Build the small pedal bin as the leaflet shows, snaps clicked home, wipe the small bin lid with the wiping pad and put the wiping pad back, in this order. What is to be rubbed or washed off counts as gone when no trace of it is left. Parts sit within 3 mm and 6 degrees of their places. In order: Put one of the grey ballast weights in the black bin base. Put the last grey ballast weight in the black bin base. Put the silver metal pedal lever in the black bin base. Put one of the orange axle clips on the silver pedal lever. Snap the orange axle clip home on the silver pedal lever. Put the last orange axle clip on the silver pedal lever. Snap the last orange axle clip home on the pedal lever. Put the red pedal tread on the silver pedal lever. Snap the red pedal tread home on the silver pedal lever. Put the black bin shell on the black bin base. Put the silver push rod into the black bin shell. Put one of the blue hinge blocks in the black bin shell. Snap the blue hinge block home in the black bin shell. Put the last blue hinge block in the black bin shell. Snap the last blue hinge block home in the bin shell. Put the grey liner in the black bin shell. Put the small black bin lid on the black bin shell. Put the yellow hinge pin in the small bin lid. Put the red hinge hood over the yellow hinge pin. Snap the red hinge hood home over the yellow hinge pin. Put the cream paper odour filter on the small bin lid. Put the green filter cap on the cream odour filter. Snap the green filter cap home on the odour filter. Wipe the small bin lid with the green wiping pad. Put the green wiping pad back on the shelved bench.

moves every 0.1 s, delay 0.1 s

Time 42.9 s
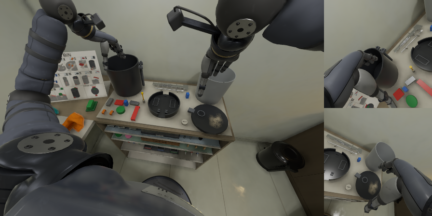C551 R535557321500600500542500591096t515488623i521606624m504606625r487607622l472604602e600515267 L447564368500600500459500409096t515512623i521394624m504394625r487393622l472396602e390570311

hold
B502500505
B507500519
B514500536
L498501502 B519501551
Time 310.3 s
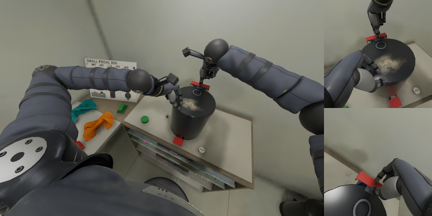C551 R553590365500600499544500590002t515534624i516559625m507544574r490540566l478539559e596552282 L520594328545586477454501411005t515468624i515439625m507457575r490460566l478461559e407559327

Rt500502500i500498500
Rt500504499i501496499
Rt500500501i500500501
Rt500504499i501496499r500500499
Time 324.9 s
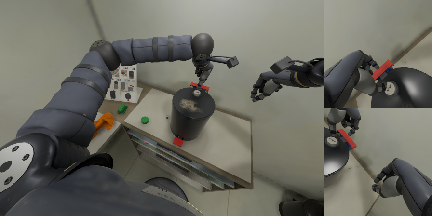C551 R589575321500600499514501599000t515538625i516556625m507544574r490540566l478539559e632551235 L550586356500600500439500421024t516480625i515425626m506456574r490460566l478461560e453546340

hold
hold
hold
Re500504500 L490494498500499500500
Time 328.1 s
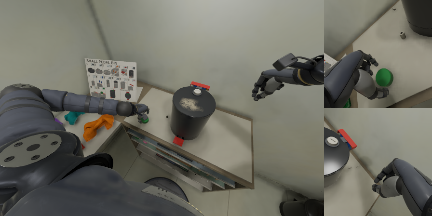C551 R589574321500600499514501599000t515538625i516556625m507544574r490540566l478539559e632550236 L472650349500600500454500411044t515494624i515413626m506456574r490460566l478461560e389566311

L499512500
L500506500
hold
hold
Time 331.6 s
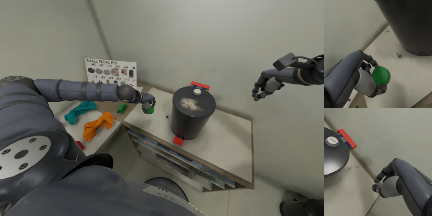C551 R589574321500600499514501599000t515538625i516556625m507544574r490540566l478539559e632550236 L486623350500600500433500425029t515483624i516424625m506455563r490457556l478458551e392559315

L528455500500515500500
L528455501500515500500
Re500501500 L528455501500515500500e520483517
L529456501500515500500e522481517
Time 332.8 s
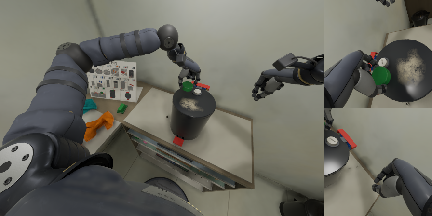C551 R589574321500600499514501599000t515538625i516556625m507544574r490540566l478539559e632550236 L534584350499600499401499484029t515483624i516424625m506455563r490457556l478458551e432546338

L521514500500506500500
L508511500
hold
L498500500
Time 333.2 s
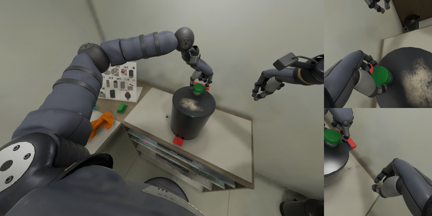C551 R589574321500600499514501599000t515538625i516556625m507544574r490540566l478539559e632550236 L545587350499600499400499495029t515483624i516424625m506455563r490457556l478458551e443548340

hold
L500501500
L500504500500499499500
L500508499500498499500
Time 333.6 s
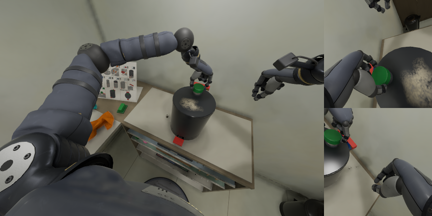C551 R589573321500600499514501599000t515538625i516556625m507544574r490540566l478539559e632550236 L545587351499600500400499494029t515483624i516424625m506455563r490457556l478458551e443548340

L499509499t502482497
L499508499
L500508499
L500507500
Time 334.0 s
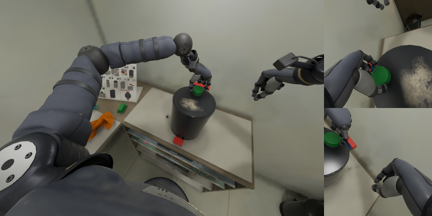C551 R589573321500600499514501599000t515538625i516556625m507544574r490540566l478539559e632550236 L545590350500600499400500493029t515483624i516424625m506455563r490457556l478458551e442550340

L500504500
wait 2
Lt501491499i501509499
Lt500501500i500501500
Lt500502500i500499500
Lt500503500i500497500
Lt500503500i500496500
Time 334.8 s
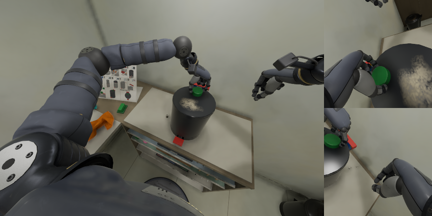C551 R589573321500600499514501599000t515538625i516556625m507544574r490540566l478539559e632550236 L545592350500600500400500493032t515486624i515421625m506455563r490457556l478458551e442551340

Lt500505500i500494500m500501503r500501502l500501501
Li500496500m500501507r501503503l501503503
Lm500502507r500502506l500501504
Lt500501500m500501507r500501504l501502505
Lm500500505r500500503l501501506
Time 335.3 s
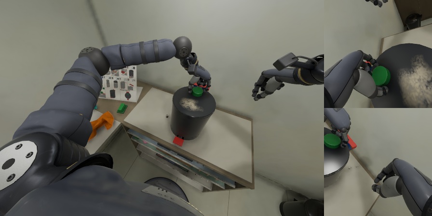C551 R589573321500600499514501599000t515538625i516556625m507544574r490540566l478539559e632550236 L545592350500600499400500493039t515490624i515416625m506457568r490460559l478460553e442551340

L501494500m500499504r500499504l501501504
L503482500
L512481500r500500502l500500501
L526491502r500500502l500500501e526491501
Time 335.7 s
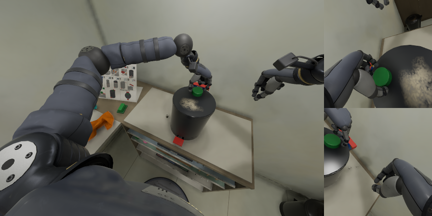C551 R589573321500600499514501599000t515538625i516556625m507544574r490540566l478539559e632550236 L546589350500600499400500493039t515491624i515416625m506456574r490459564l479461558e443549340

L528502502501500501500
L517508501r500501501
L506511500r500501501
L501511500
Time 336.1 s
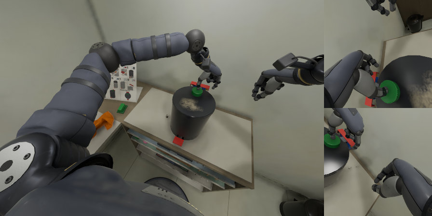C551 R589574321500600499514501599000t515538625i516556625m507544574r490540566l478539559e632550236 L555588351499600500400499493039t515491624i515416625m506456574r490459566l478461559e452547340

L500516501t500497500
L501520502
L501522502t501496501
hold
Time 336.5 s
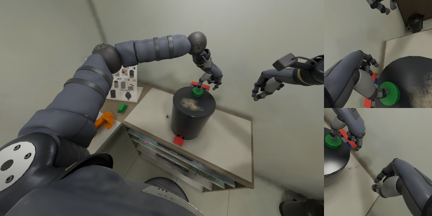C551 R589573322500600500514500599000t515538625i516556625m507544574r490540566l478539559e633551237 L557589351499600501400499493042t514494624i515416625m506456574r490460566l478461559e455548341

Lt502493501
Lt503492501
L497514503t503491501
L496503503t504490501
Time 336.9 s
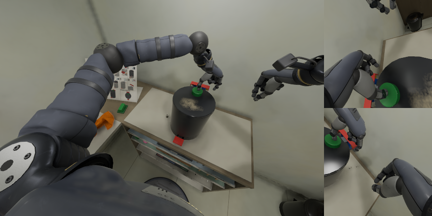C551 R589574322500600500514500599000t515538625i516556625m507544574r490540566l478539559e633551237 L557589351497600501400497493043t513495624i515416625m506456574r490460566l478461559e456548341

L496493502t504491501
L497484501t503492501
L498482499t500501500
Lt498504500
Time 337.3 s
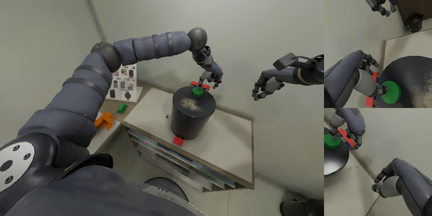C551 R589574321500600499514501599000t515538625i516556625m507544574r490540566l478539559e632550235 L555586351498600500400498493034t517485625i515416625m506456574r490460566l478461559e453547339

L499497499t498505499
hold
L500501502
L495498501t500501500
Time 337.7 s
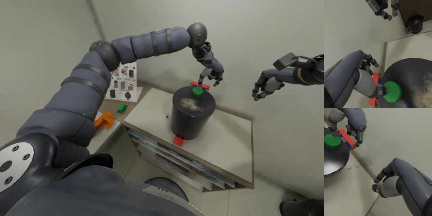C551 R589573321500600500514500599000t515538625i516556625m507544574r490540566l478539559e632550236 L555583351499600500400499493038t515489624i515416625m506456574r490460566l478461559e453546340

L486492500500501500500e486494499
L473493501500502500500
L459503502500502500500
L450510503499503500500t500495500i500508500
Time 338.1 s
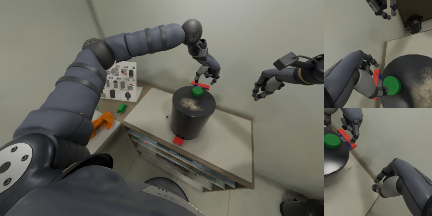C551 R589573321499600500514501599000t515538625i516556625m507544574r490540566l478539559e632550236 L546581352500600501400500494039t515490624i515416625m506456574r490460566l478461559e442546340

L448512504499503500500i500510500
L449512504500503500500i500505500e455507489
L450512503500503500500t500496500i500504500
L451513503500503500500
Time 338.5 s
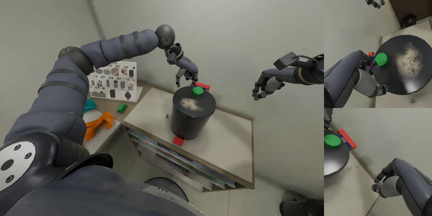C551 R589573321500600499513501599000t515538625i516556625m507544574r490540566l478539559e632550235 L524587353500600501400500499030t515486624i515424626m506456574r490460566l478461559e421550334

L451515505500503501500t500496500
L452519507499503501500t499500500
L455523510499503500500t500495499i500506499m500500499r500500499
L457526511500503500500t500498500i499500500m500500501r500499500
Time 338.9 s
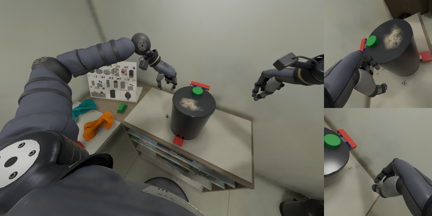C551 R589573321500600499514501599000t515538625i516556625m507544574r490540566l478539559e632550236 L505593355500600500400500503026t515482624i516426626m506456574r490460566l478461559e408554328

L457527511500503501500t500495499i500504499m500501500r500500499e476504482
L457526511500503501500t500500501i500497500m500500501r500500501
L457526511500503500500i500498500
L457527511500503500500
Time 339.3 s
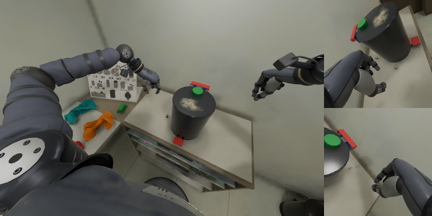C551 R589573321500600499514501599000t515538625i516556625m507544574r490540566l478539559e632550236 L483606361500600500400500508022t515479624i515428625m506457574r490460566l478461559e395558318

L457527512500503500500
L457527511500503501500
L457527511500503501500
L457527511500503500500
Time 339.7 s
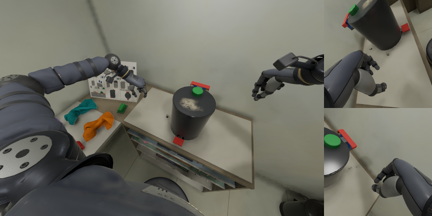C551 R589573321500600499514501599000t515538625i516556625m507544574r490540566l478539559e632550236 L466617365500600500401500512024t515480625i515426625m506456575r490460566l478461559e390560313

L457527511500503500500
L457526512500503500500
L457526511500503500500
L458527511500503501500e503505502
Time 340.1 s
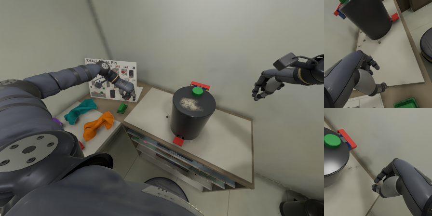C551 R589573321500600500514501599000t515538625i516556625m507544574r490540566l478539559e632550236 L447629371500600500401500516024t515480625i515426625m506456575r490460566l478461559e388562311

L458528511500503501500e506505505
L466527509501503500500
L480527505
L491521502500501501500
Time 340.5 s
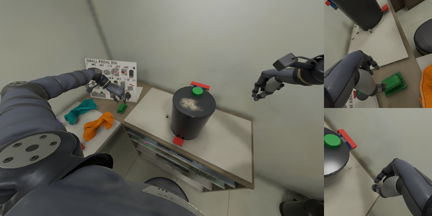C551 R589574321500600500514501599000t515538625i516556625m507544574r490540566l478539559e632550236 L429641375500600500402500521024t515480625i515426625m506456575r490460566l478461559e391565313

L497509501
hold
hold
hold
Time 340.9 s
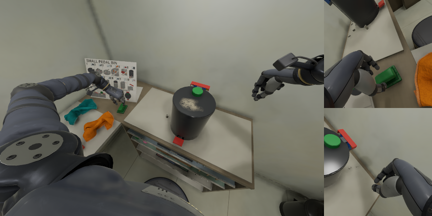C551 R589574321500600499514501599000t515538625i516556625m507544574r490540566l478539559e632550236 L426647376500600500402500522024t515480625i515426625m506456575r490460566l478461559e392568314

L501510500
L501519499
L501518499
L500512500
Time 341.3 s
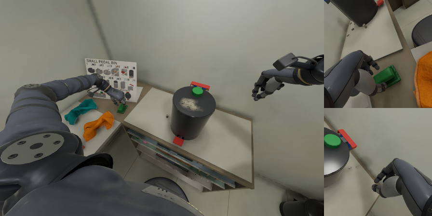C551 R589574321500600499514501599000t515538625i516556625m507544574r490540566l478539559e632550236 L427651376500600500402500522024t515480625i515426625m506456575r490460566l478461559e394570315

L500506499
hold
L500500500
Lt500494499i500504500
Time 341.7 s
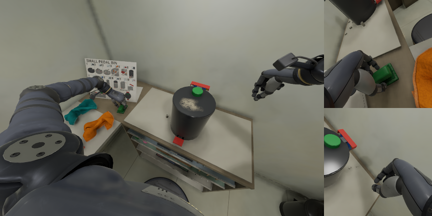C551 R589574321500600499514501599000t515538625i516556625m507544574r490540566l478539559e632550236 L427654375500600500402500522024t515480625i515426625m506456575r490460566l478461559e395571315

Lt500493499
Lt500494500i500504500
Lt500496500i500504500
Lt500497500i500504500
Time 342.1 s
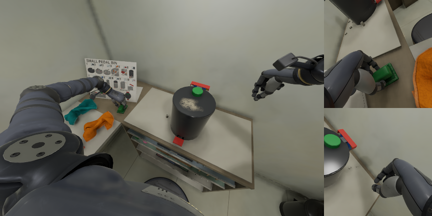C551 R589574321500600499514501599000t515538625i516556625m507544574r490540566l478539559e632550236 L427654376500600500402500522016t515474624i515430625m506456575r490460566l478461559e395571315

Lt500496500i500504500
Lt500499500i500502500
Lt501488497i501512497m500500498r500500498l501500499
Lt502476491i503524491m500500497r500500497l501500497
Lt504466485i506533485m500500497
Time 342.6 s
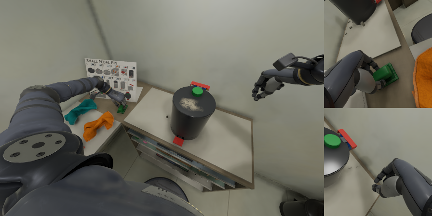C551 R589574321500600499514501599000t515538625i516556625m507544574r490540566l478539559e632550236 L427654376500600500402500522012t515472624i515433625m506456573r490460566l479461559e395571315

Li506532486m500500497r500500497
Li506533486m500500497r500500497l501500497
L500498500t503468486m500500497
L500490500m500500497r500500497
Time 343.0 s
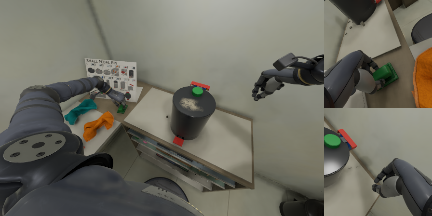C551 R589574321500600499514501599000t515538625i516556625m507544574r490540566l478539559e632550236 L427654376500600500402500522010t516470624i515434625m507456570r490460562l479461555e395571315

L500482500i506534485m500500497r500500497l500500498
L500480499
L501482499m500500497r500499497l500499498
L500489500
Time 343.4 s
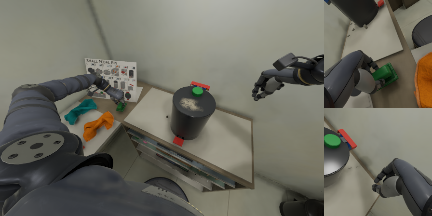C551 R589574321500600499514501599000t515538625i516556625m507544574r490540566l478539559e632550236 L427647375499600500402499522010t515470624i515434625m507456566r491460559l479461553e392568314

hold
Lm500499498r499499499l500499499
hold
L502498499
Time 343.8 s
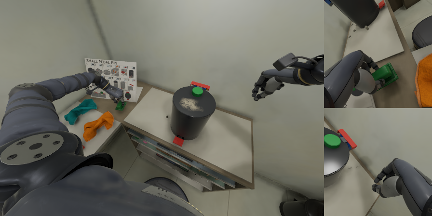C551 R589574321500600499514501599000t515538625i516556625m507544574r490540566l478539559e632550236 L427645376499600500402499522010t515470624i515434625m507456564r490459557l479460552e392567313

L511490495r500499499l500499499
L521481491500502499500
L529474487500503499500
L535469485500503500500e494487496
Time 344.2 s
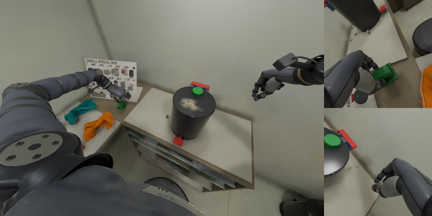C551 R589574321500600499514501599000t515538625i516556625m507544574r490540566l478539559e632550236 L435638372500600500403500524010t515470624i515434625m507455563r490458556l478458551e389565311

L537467485500503500500
L537468485500503499500
L536469484499503499500
L536467485499503499500
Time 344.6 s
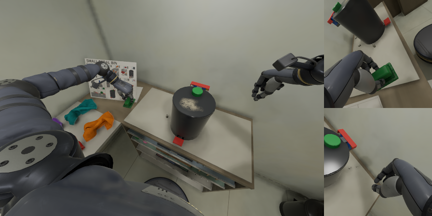C551 R589574321500600499514501599000t515538625i516556625m507544574r490540566l478539559e632550236 L449626366500600500404500528010t515470624i515434625m507455563r490458556l478458551e388561310

L537467485499503499500
L537468485500503499500
L537468484500504499500
L537468484499504500500e511492513
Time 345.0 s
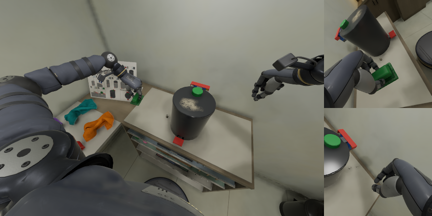C551 R589574321500600499514501599000t515538625i516556625m507544574r490540566l478539559e632550236 L466611359501600500405501532010t515470624i515434625m507455563r490458556l478458551e390559313

L537468485499503500500e513492514
L537468485500503499500
L538470485500503499500
L539472485499503499500
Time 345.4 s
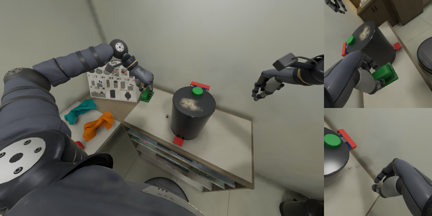C551 R589574321500600499514501599000t515538625i516556625m507544574r490540566l478539559e632550236 L482597352502600500407502537010t515470624i515434625m507455563r490458556l478458551e395557319

L541475485499503499500
L544479484500504499500e528492521
L546484484500504500500e532491520
L547487485500503500500t502469487r500499500e536493520
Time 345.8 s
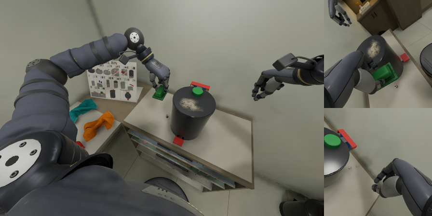C551 R589574321500600499514501599000t515538625i516556625m507544574r490540566l478539559e632550236 L501587345502600499410503543010t515470624i515434625m507455563r490458556l478458551e407554327

L548490485500503499500e537495518
L545494486500503499500e536495515
L533504490500502499500
L519513494
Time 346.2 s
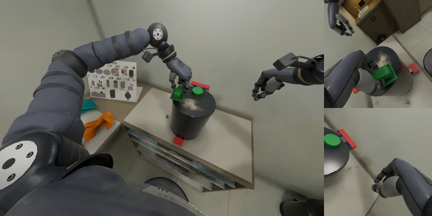C551 R589573321500600499514501599000t515538625i516556625m507544574r490540566l478539559e632550236 L521583339503600499412503547010t514470624i515434625m507455563r490457556l478458551e423551335

L508511497
hold
L499500500
hold
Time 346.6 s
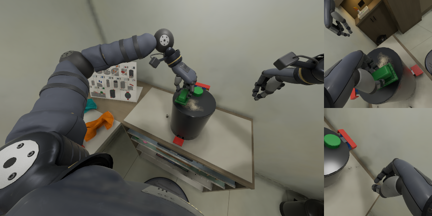C551 R589573321500600499514501599000t515538625i516556625m507544574r490540566l478539559e632550236 L525587338503600498412503547010t514470624i515434625m507455563r490457556l478458551e428552337

L500500500
L500505500
L500509500501499500500
L499509500
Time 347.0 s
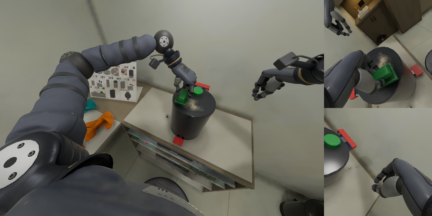C551 R589573321500600499514501599000t515538625i516556625m507544574r490540566l478539559e632550236 L525588338503600499412503547010t514470624i515434625m507455563r490457556l478458551e427553337

L501507498500499500500
L509504494
L518502490
L524502488
